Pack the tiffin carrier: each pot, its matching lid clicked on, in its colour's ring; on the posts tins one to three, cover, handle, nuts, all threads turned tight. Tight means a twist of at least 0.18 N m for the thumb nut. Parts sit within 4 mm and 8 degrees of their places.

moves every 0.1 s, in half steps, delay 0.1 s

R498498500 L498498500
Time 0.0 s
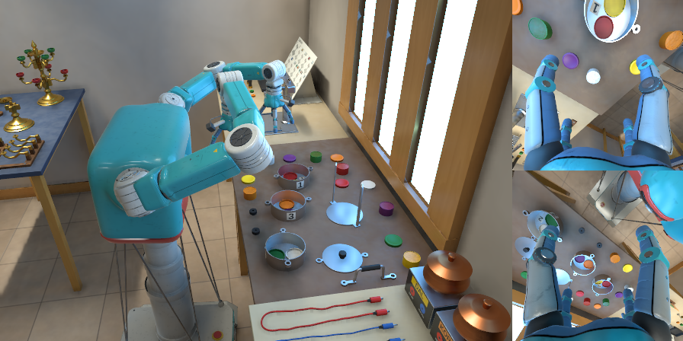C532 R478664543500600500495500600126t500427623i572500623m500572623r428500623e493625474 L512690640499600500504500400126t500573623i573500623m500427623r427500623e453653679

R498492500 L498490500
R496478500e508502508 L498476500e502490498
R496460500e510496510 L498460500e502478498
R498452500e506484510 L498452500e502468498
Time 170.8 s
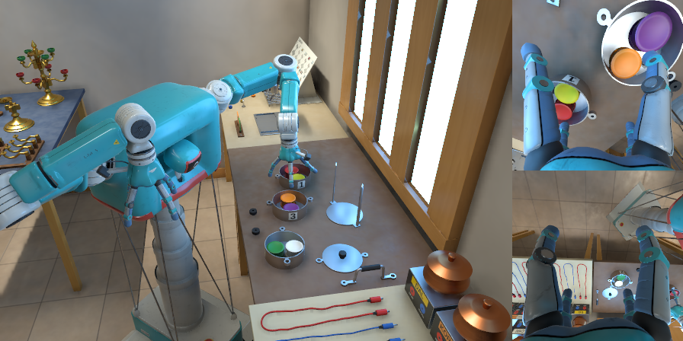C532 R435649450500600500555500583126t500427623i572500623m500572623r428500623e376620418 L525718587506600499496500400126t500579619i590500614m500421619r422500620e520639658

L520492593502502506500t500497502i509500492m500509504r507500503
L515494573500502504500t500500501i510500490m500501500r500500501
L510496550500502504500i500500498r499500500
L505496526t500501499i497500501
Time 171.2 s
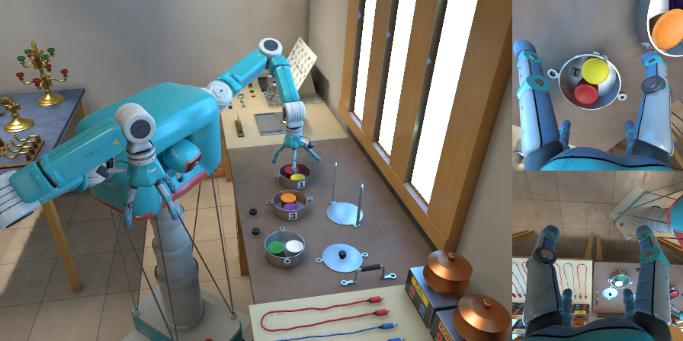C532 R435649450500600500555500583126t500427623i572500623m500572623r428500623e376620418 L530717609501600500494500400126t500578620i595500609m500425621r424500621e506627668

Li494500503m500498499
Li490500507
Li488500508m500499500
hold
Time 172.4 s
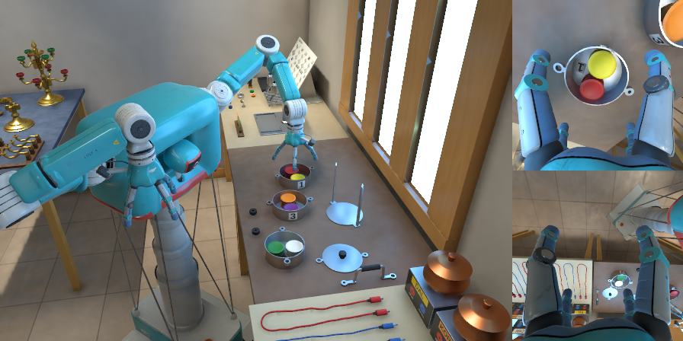C532 R435649450500600500555500583126t500427623i572500623m500572623r428500623e376620418 L531717612500600500493500400126t500581618i581500618m500419619r420500619e504626669

L504548500
L504550500
L500546502
L500538502t500495503i496500503m500504503r506500503
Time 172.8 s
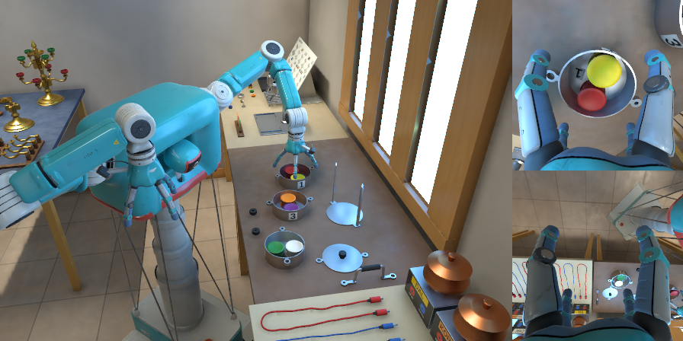C532 R435649450500600500555500583126t500427623i572500623m500572623r428500623e376620418 L531727612500600500493500400126t500581618i581500618m500419619r419500619e509632667

L500528500i495500503m500505503
L500520500t500495503i494500503m500506503r506500503
L498510502t500497502i493500503m500507503r505500502
L498502500m500506502r504500502
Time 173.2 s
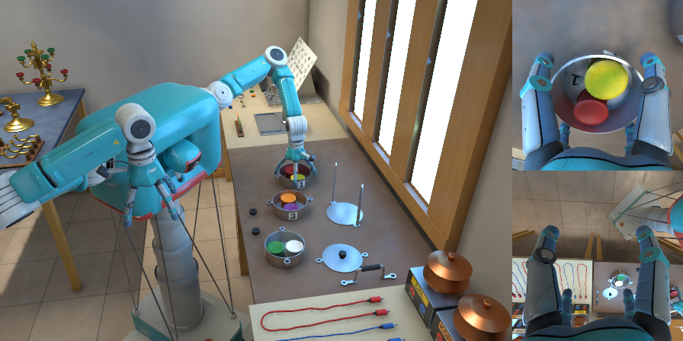C532 R435649450500600500555500583126t500427623i572500623m500572623r428500623e376620418 L531734612500600500493500400126t500576621i577500621m500424621r424500621e511636666

Lt500498501r503500501
Lt500497501i493500501m500502501r507500501
Lt500496501r502500501
Lt500496500i495500500
Lt500495500i501500500
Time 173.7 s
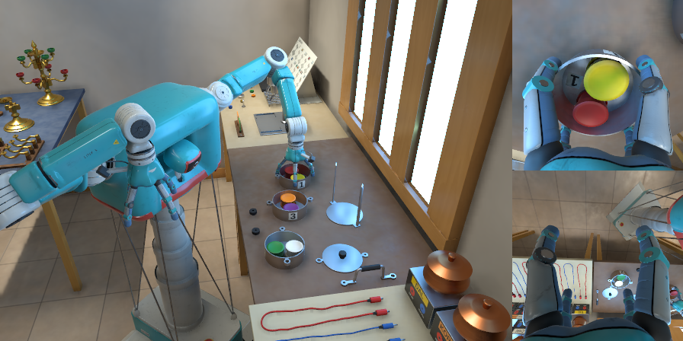C532 R435649450500600500555500583126t500427623i572500623m500572623r428500623e376620418 L531735612500600500493500400126t500571623i568500623m500427623r428500623e511637666

Lt500496500
Lt500496500
Lt500496501i490500502m500509503r509500503
Lt500486504i474500504m500525506r525500506
Lt500476504i461500502m500540505r540500505
L500494500t500473502i459500500m500542503r542500503
L504476498500504500500t500473502m500540503r540500503
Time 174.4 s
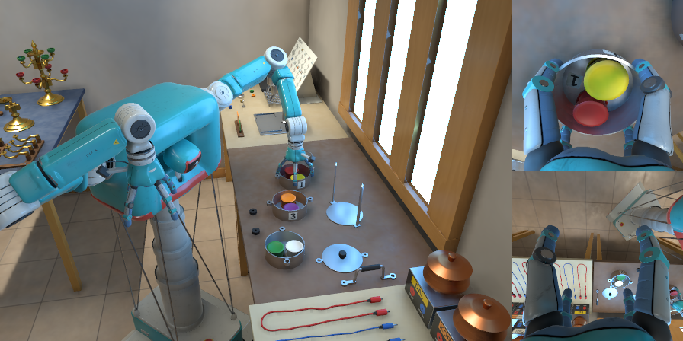C532 R435649450500600500555500583126t500427623i572500623m500572623r428500623e376620418 L531734612500600500493500400122t500566624i566500624m500431624r431500624e511636666

L510452492500508498500i459500500
L525430483500518498500t500474502
L539418476502528500500
L545414470500532500500
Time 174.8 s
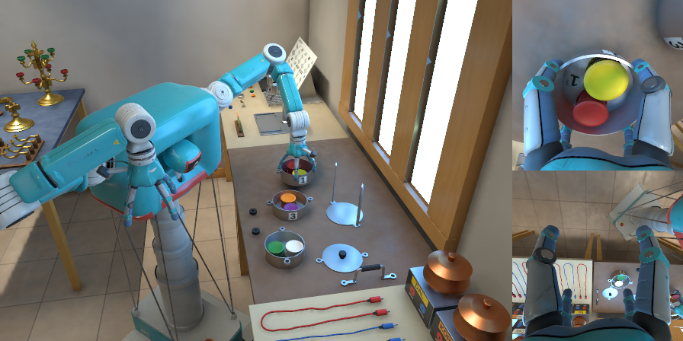C532 R435649450500600500555500583126t500427623i572500623m500572623r428500623e376620418 L534726610500600500486500401121t500566624i566500624m500431624r432500624e510633666

L545412468500532500500
L547412468500532500500e515488483
L548412466500534500500
L548414466500536500500
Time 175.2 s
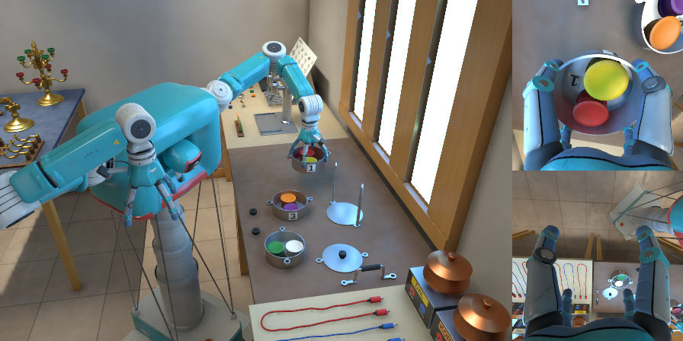C532 R435648450500600500555500583126t500427623i572500623m500572623r428500623e376620418 L545708603500600500462500407121t500566624i566500624m500431624r432500624e512630664

L549418468500536500500
L554422462500538500500
L556432452500542500500
L561454439500550500500i459501500r539501503
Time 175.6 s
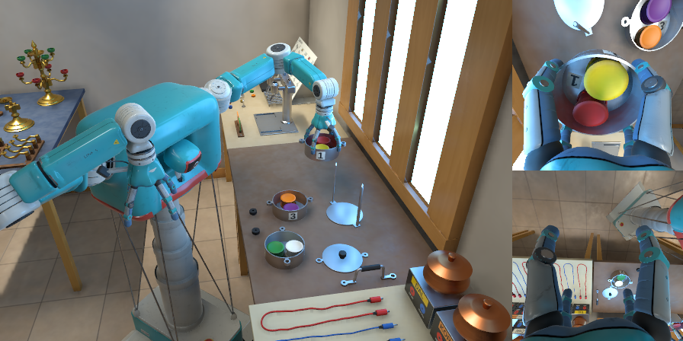C532 R435649450500600500555500583126t500427623i572500623m500572623r428500623e376620418 L556690596500600500438500422121t500566624i566500624m500431624r432500624e518631657

L563478429500556498500i459501500r539501503
L563492425500558498500i459501500r538501503
L565498427500560500500i459502500r538501503
L567502431500558500500i459502500r538502503
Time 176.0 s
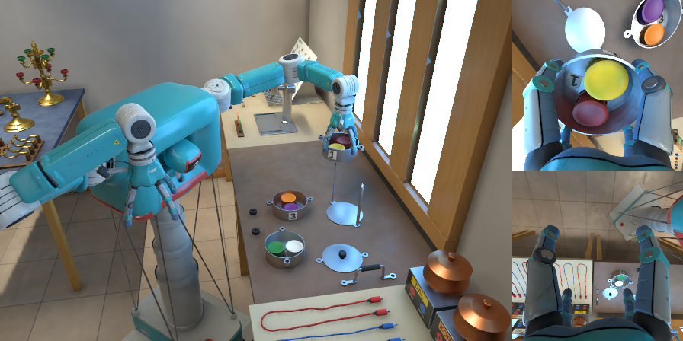C532 R435649450500600500555500583126t500427623i572500623m500572623r428500623e376620418 L570685581500600500412500453121t500566624i566500624m500431624r432500624e530636641

L565504437500554498500i459502500r538502503
L554502450500546498500i459502500r538502503
L539502468500532498500i459502500r538502503
L521498485500516498500i459502500r538502503
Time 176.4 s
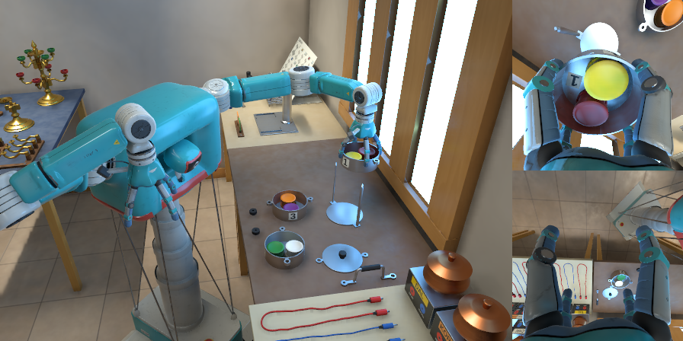C532 R436649450500600500555500583126t500427623i572500623m500572623r428500623e376620418 L584686567499600500400499491121t500566624i566500624m500431624r432500624e537640621

L506496496i459502500r538502503
Li459502500r538502503
Li459502500r538502503
Li459502500r538502503
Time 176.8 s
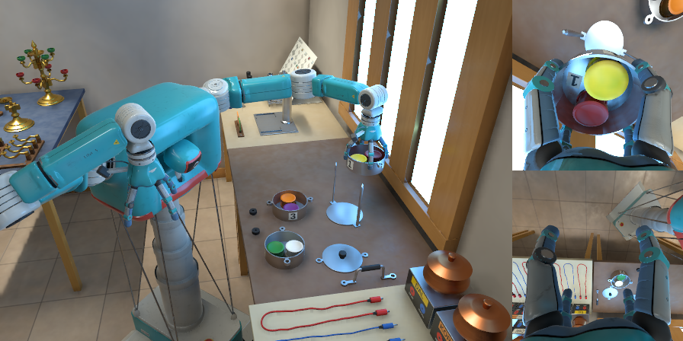C532 R435649450500600500555500583126t500427623i572500623m500572623r428500623e376620418 L587687565500600500400500498121t500566624i566500624m500431624r432500624e538640617

L498494502i459503500r538503503
L498492502i458503500r538503503
Li458503500r538503503
Li458503500r538503503
L498494502i458503500r538503503
Li458503500r538503503
Li458503500r538503503
L488502495i458503500r538503503
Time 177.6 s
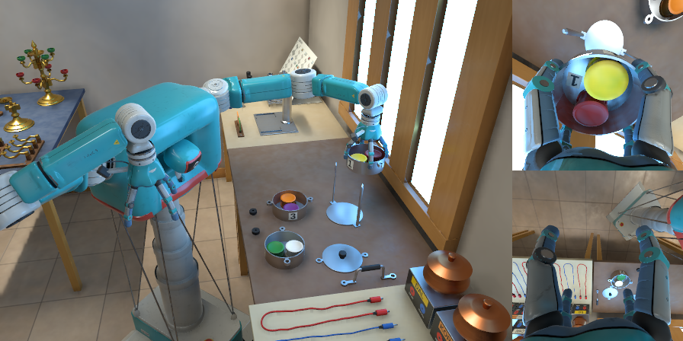C532 R435649450500600500555500583126t500427623i572500623m500572623r428500623e376620418 L587687565500600500400500498121t500566624i566500624m500431624r432500624e538640617

L469514487i458503500m501539503r538503503
L455522480i458503500m501539503r538503503
L447526478i458504500m501539503r538504503
L451528478i458504500m501539503r537504503e497508514
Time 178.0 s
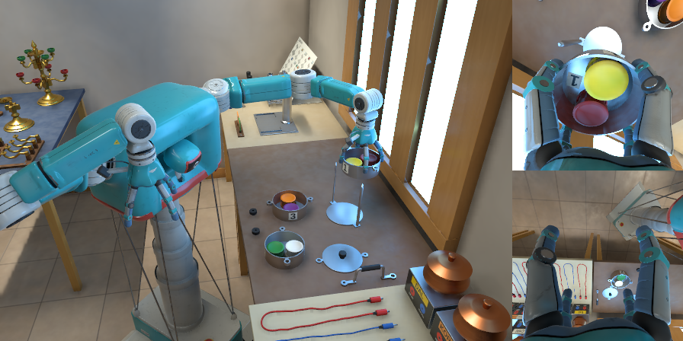C532 R435649450500600500555500583126t500427623i572500623m500572623r428500623e376620418 L582690562500600500400500498121t500566624i566500624m500431624r432500624e537642619

L459530480i458504500m501539503r537504503e498508510
L471528487i458504500m501539503r537504503
L484522495i458504500m501539503r537504503
L496514500i458504500m501539503r537504503
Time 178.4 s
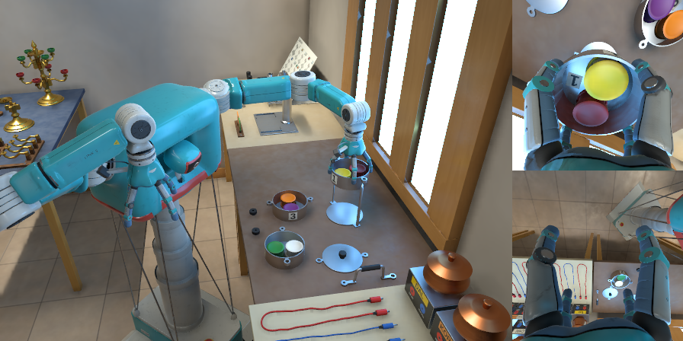C532 R435649450500600500555500583126t500427623i572500623m500572623r428500623e376620418 L574697558500600500400500498121t500566624i566500624m500431624r432500624e537644621

L498512502i458504500m501539503r537504503
L498506502i458504500m501539503r537504503
L498500500i458504500m501539503r537504503
Li458504500m501539503r537505503
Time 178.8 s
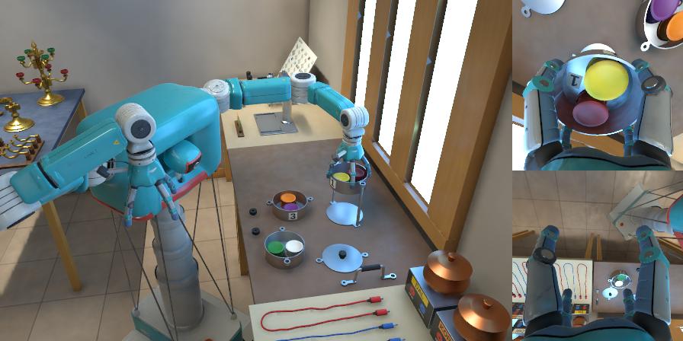C532 R435649450500600500555500583126t500427623i572500623m500572623r428500623e376620418 L573701558500600500400500498121t500566624i566500624m500431624r432500624e537646621

Li458505500m501539503r537505503
Li458505500m501539503r537505503
L498506502i458505500m501539503r537505503
L500528502i458505499m501538503r537505503
L500546502i458505499m501538503r537505503
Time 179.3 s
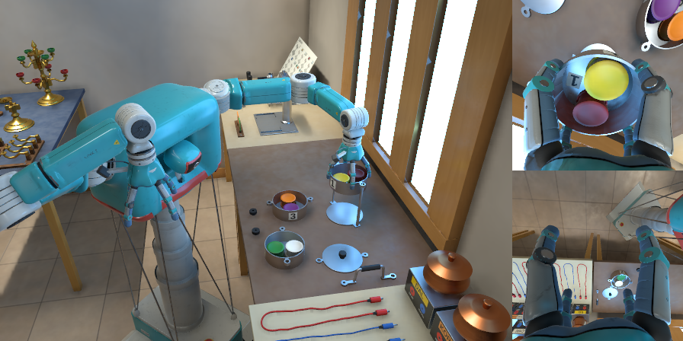C532 R435649450500600500555500583126t500427623i572500623m500572623r428500623e376620418 L573702558500600500400500498121t500566624i566500624m500431624r432500624e537646621

L498552500i458505499m501538503r537505503
L498554500i458505499m501538503r537505503
L498554500i458505499m501538503r537505503
L500556500i458505499m501538503r537505503
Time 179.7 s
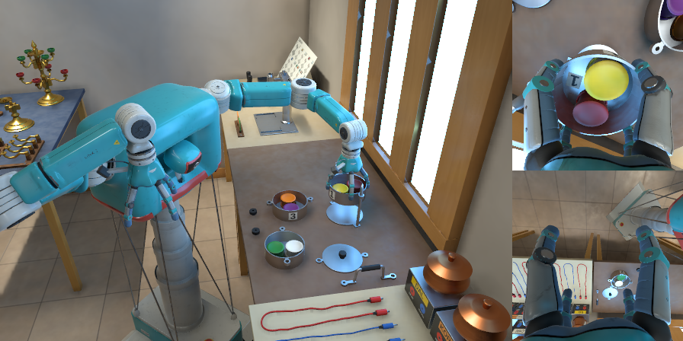C532 R435649450500600500555500583126t500427623i572500623m500572623r428500623e376620418 L573714558500600500400500498121t500566624i566500624m500431624r432500624e537652621

L500556502i458505499m501538503r537505503
L500550500i458505499m501538503r537505503
L498540500i458505499m501538503r537505503
L498530500i458505499m501538503r537505503
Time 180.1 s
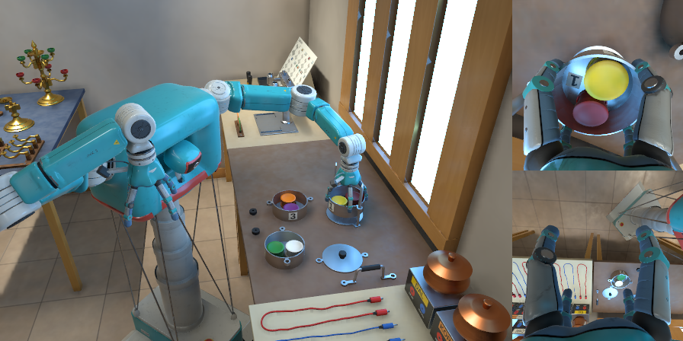C532 R435649450500600500555500583126t500427623i572500623m500572623r428500623e376620418 L573727558500600500400500498121t500566624i566500624m500431624r432500624e537658619

L498520502t500473502i458505499m501538503r537505503
L498512502t500487502i478503503m500519504r518503504
Lt500501500i500500501m500500501r500500501
L498498500t500501500i501500500m500499500r499500500
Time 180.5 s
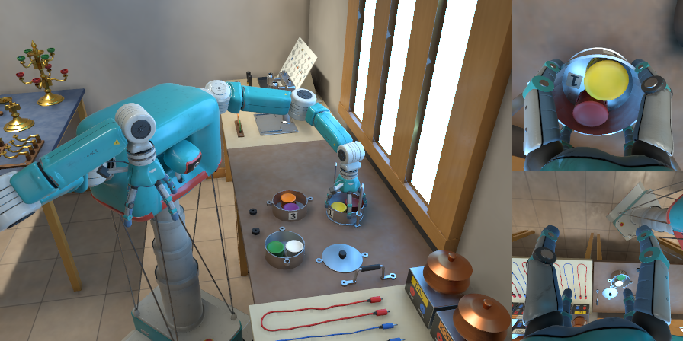C532 R435649450500600500555500583126t500427623i572500623m500572623r428500623e376620418 L573733558500600500400500498122t500566624i566500623m500431624r431500624e537661618

Lt500502500i502500500m500498500r498500500
Lt500503500i503500500m500498499r498500499
Lt500508498i508500498m500494497r494500497
Lt500508497m500493496r493500496
Li505500498m500495497
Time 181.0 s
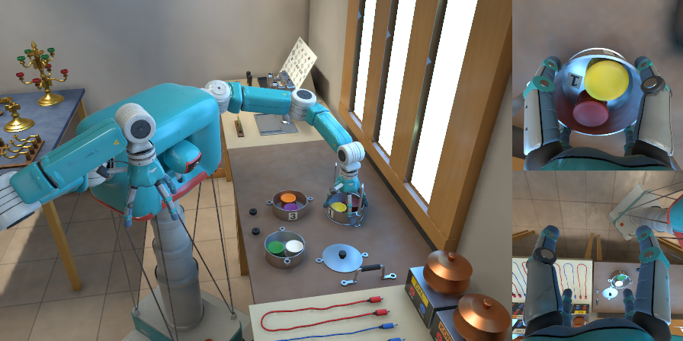C532 R435649450500600500555500583126t500427623i572500623m500572623r428500623e376620418 L573733558500600500400500498126t500572623i572500623m500426622r426500622e537661618

Lt500502499m500499500r499500500
Lm500501501
Lr502500501
hold
hold
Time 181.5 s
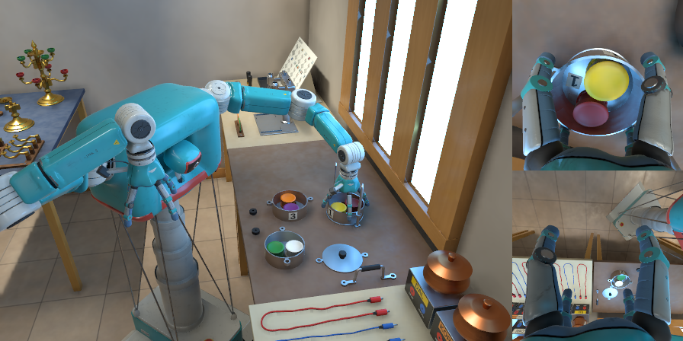C532 R435649450500600500555500583126t500427623i572500623m500572623r428500623e376620418 L573733558500600500400500498126t500577621i577500621m500422620r422500620e537661618

hold
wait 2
L500468502
L500438502
L498412500
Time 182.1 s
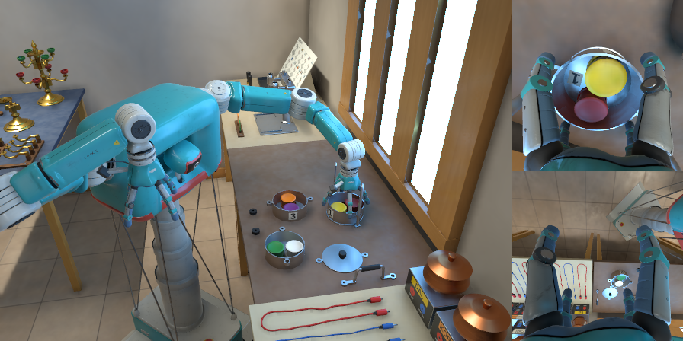C532 R435649450500600500555500583126t500427623i572500623m500572623r428500623e376620418 L573729558500600500400500498126t500577621i577500621m500422621r423500621e537660619

L496398500
L498390500
L498392500500498500500t500501499i502500499m500499499r498500499
L494398498500490500500
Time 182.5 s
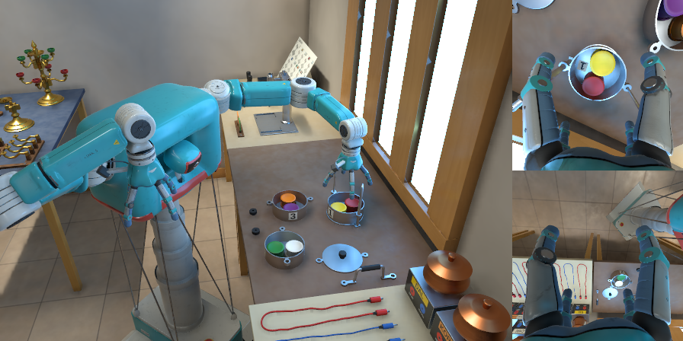C532 R435649450500600500555500583126t500427623i572500623m500572623r428500623e376620418 L573708558500600500400500498126t500577621i577500621m500422621r423500621e537650621

L488414491500480500500
L473450473500458500500
L456484454500438500500
L444508443500430500500
